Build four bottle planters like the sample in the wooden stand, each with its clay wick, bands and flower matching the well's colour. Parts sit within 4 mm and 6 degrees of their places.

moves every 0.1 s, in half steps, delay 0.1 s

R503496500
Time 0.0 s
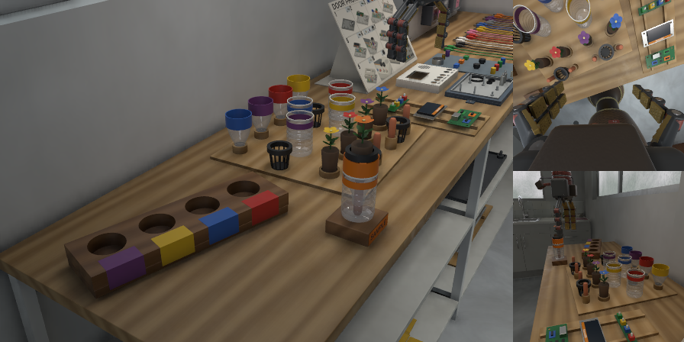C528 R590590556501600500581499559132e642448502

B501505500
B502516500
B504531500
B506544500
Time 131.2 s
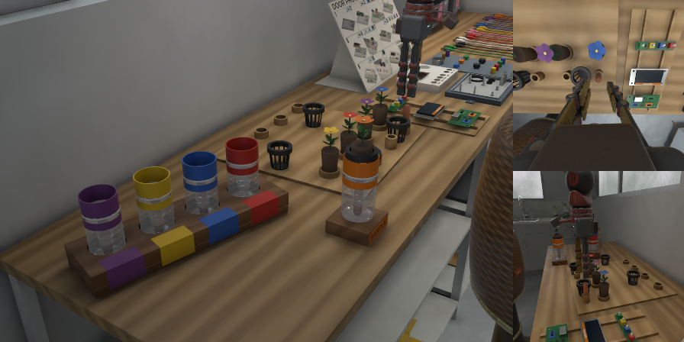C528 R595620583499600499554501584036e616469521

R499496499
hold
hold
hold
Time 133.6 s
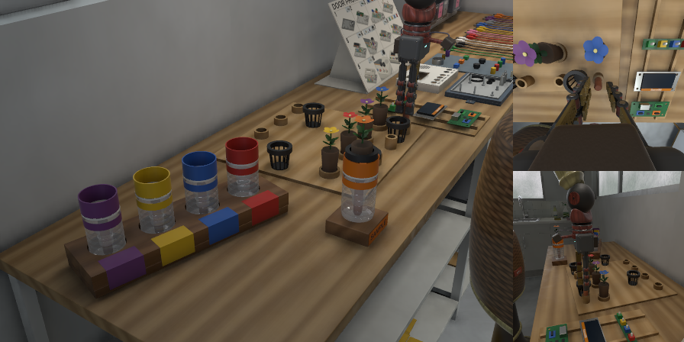C528 R595630583500600500554500584027e614474526

R500496497
hold
hold
R501486499
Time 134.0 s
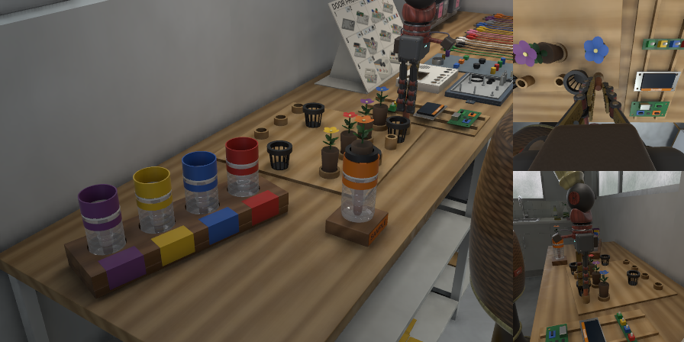C528 R595630583500600500554500584016e614474526

R501470499
R501454499
R500444497
R499436496
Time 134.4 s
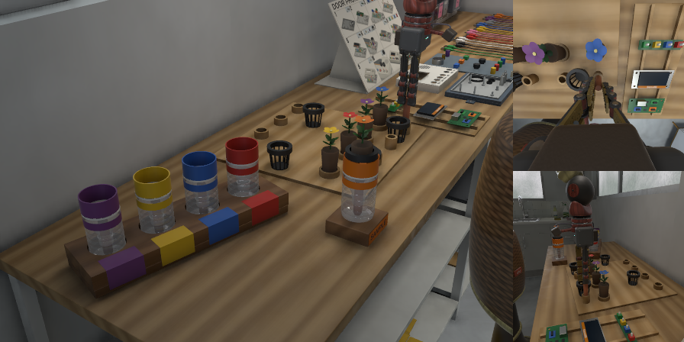C528 R595622583500600500554500584015e615469522

R496428496
R487418488
R470406476499502499500
R451410460499504499500
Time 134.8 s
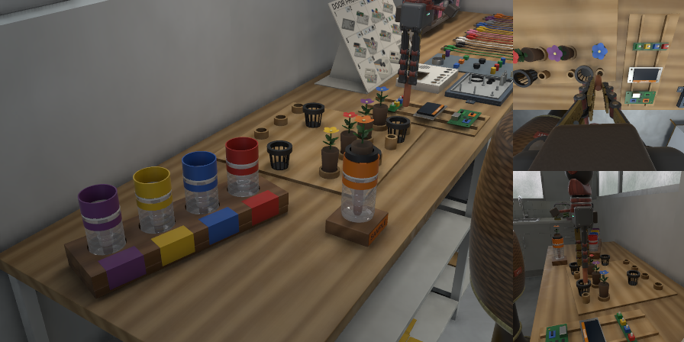C528 R592606580500600500555500584015e617460512

R434426444500506500500
R420452432499508501500
R412468428499508501500
R411482427499508501500
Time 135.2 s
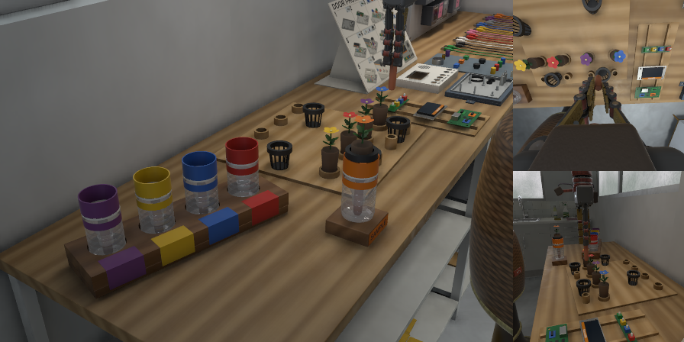C528 R576595568500600501559499581015e613454500

R411490427499510501500
R412492425499510501500
R411492424499508501500
R411492424499508501500
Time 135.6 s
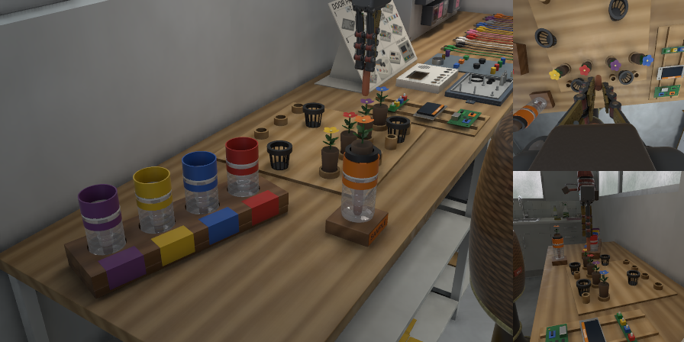C528 R560593555501600501564499577015e608453494

R412494425497508503500
R412494425497508503500
R412494425497508503500
R412492425499510501500
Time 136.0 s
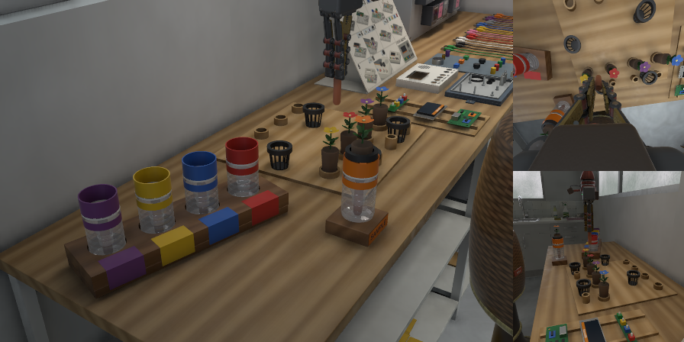C528 R539592538501600500568499573016e599453487

R412492425500510503500
R412494425500508503500
R411494427499508501500
R411492427499508501500
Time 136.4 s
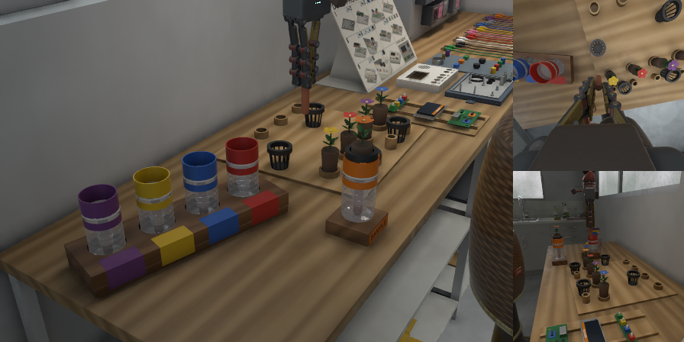C528 R520591522501600501573499568015e590455481

R412494425497510503500
R412494425497510503500
R414496427499508501500
R422500433500508503500
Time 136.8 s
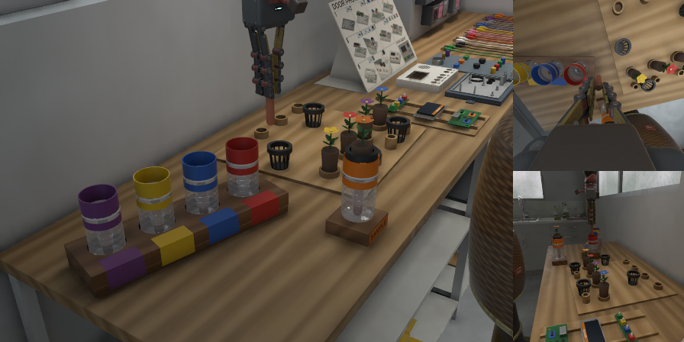C528 R503590509501600500577499564016e583458478

R437506444500506503500
R460516464
R483528483499502501500
R497540497
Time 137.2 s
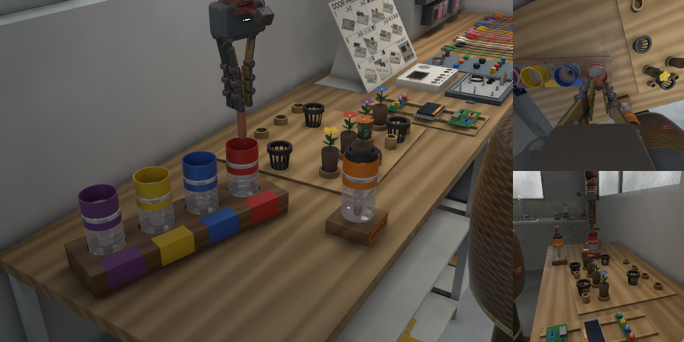C528 R491594499501600500579499561016e573463474

R503550500
R503552500
R503546497
R501530499
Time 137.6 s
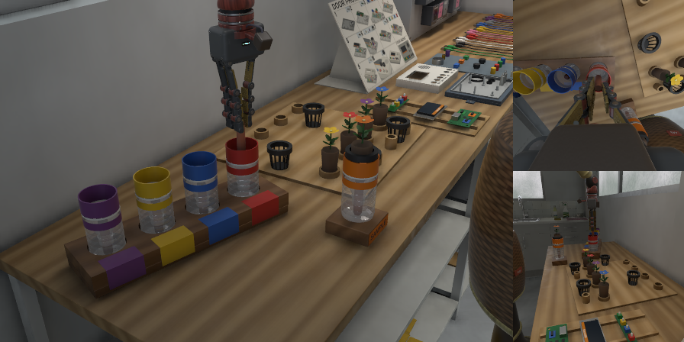C528 R491605499500600500579500561016e568468475

R504512499
hold
hold
hold
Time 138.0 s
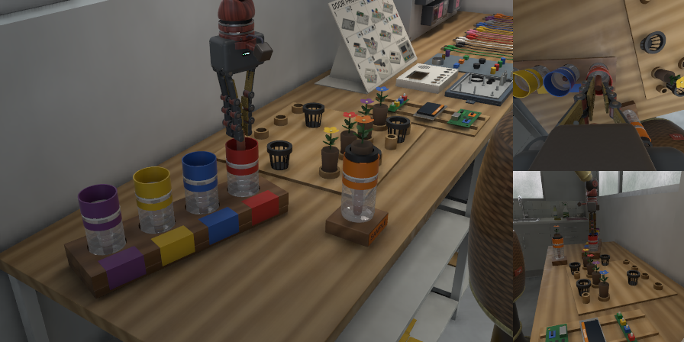C528 R491607499500600500579500561016e568469475

hold
R504496499
hold
hold
hold
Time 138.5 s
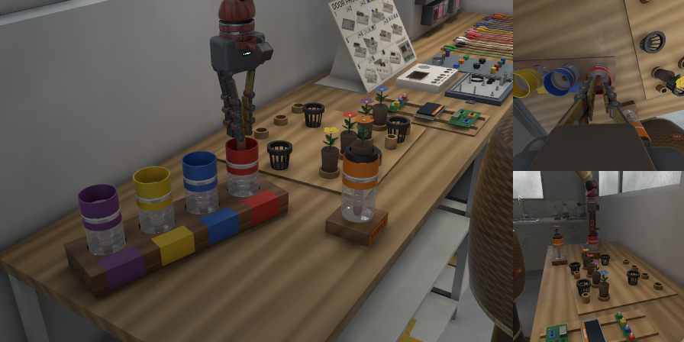C528 R491607499500600500579500561016e568469475

R504504499
R504510499
R504514499
R503508500
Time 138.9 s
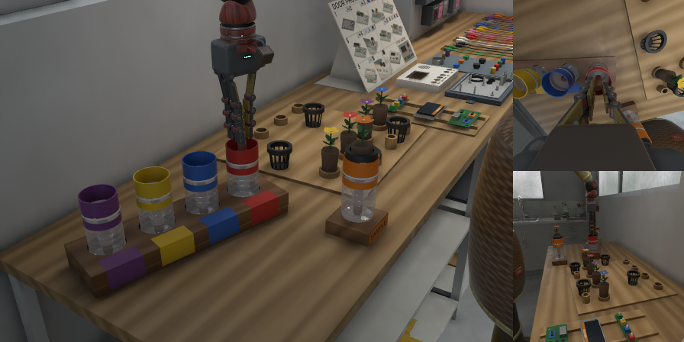C528 R491609499500600500579500561016e567470476

R504504499
R504498499500500500510
R504496499500500500508
hold
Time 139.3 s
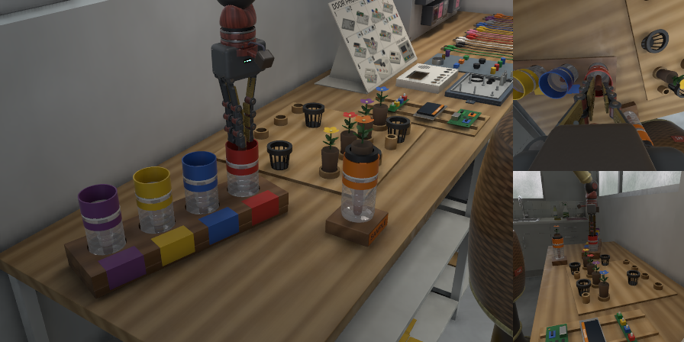C528 R491610499500600500579500561016e567470476

hold
hold
hold
hold
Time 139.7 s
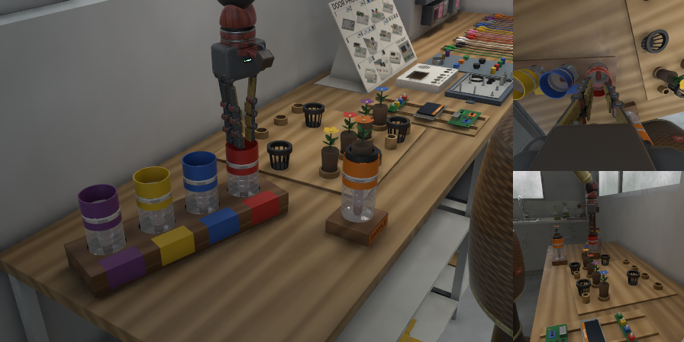C528 R491610499500600500579500561024e567470476

R503492500
R503486500
R503482500
R504482499
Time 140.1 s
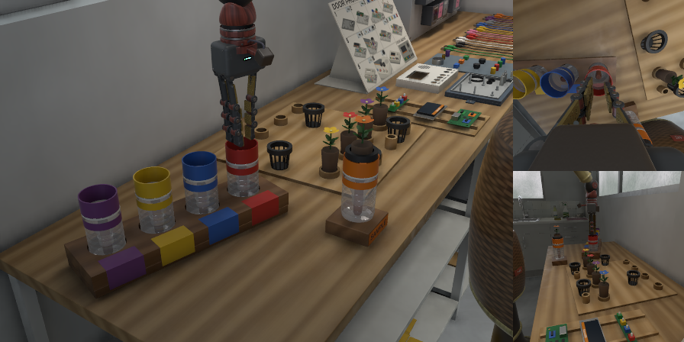C528 R491608499500600500579500561024e567469476

R504482499
R501482499
R501484499
R503486500
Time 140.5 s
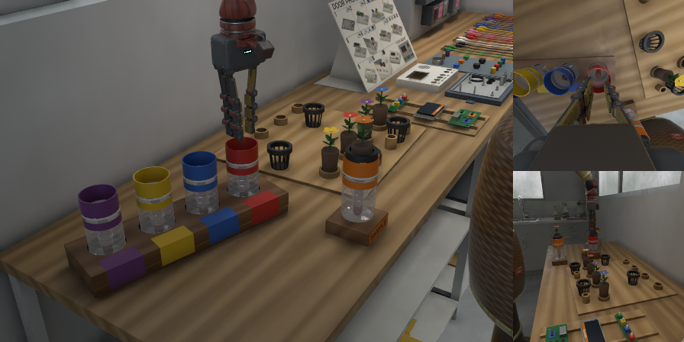C528 R491606499500600500579500561024e568468475

R503488500
hold
hold
R504498499
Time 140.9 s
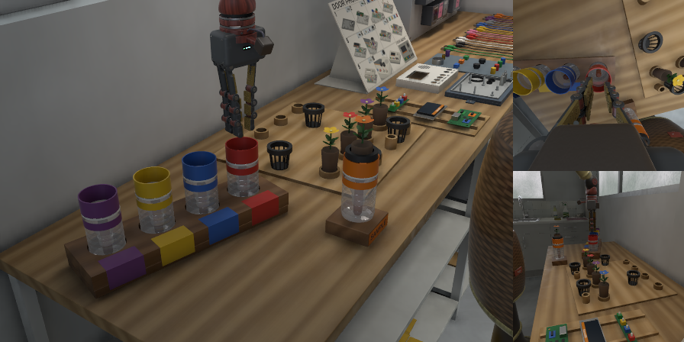C528 R491604499500600500579500561024e569468475

hold
hold
hold
R504496499
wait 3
R508486509500498500500
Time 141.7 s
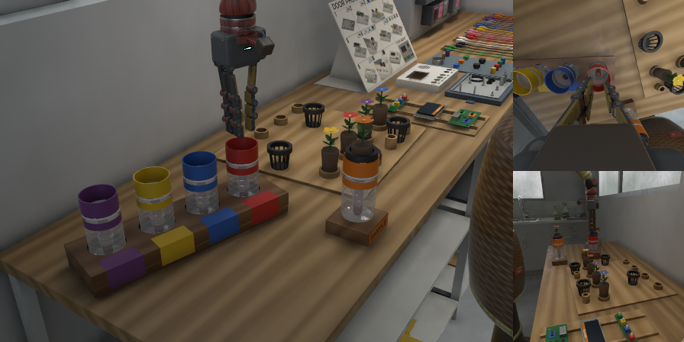C528 R492604499500600500579500561024e569468475

R514480522501494501540
R526484547500490503540
R537498569500484500540
R542512586500480500540
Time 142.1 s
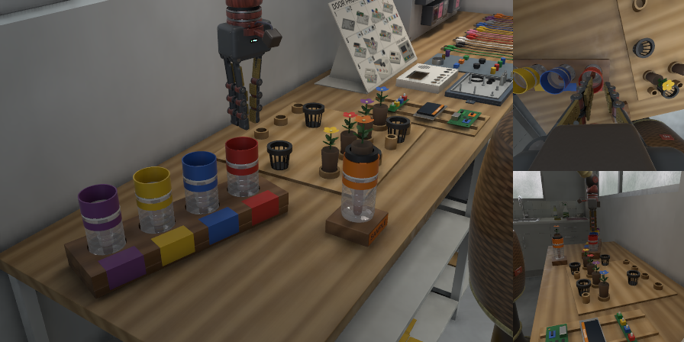C528 R496602508500600500575500566027e572466479

R544522592500478500540
R547526592500478500540
R546526591503480500533
R545536586503480500500
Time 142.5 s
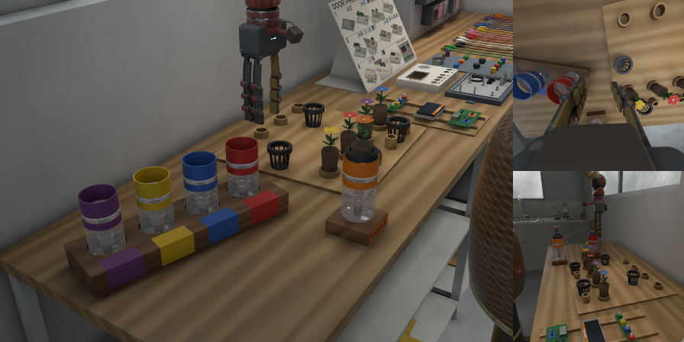C528 R505608527500600499564501577061e574469489

R541548576503482500500
R532566560501486499500
R520570541501490499500
R512560519
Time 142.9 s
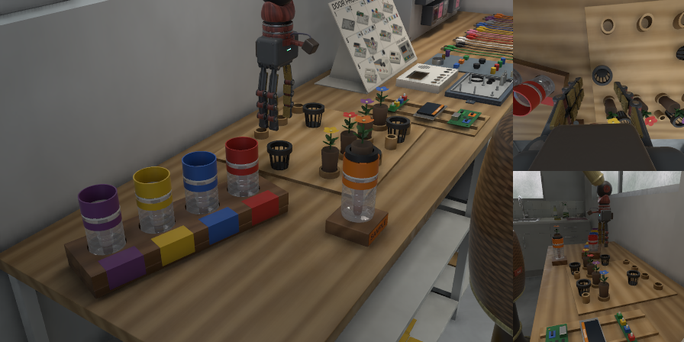C528 R511621540501600499555500584072e572477499

R508540506501498501500
R504518499
R504502499
hold
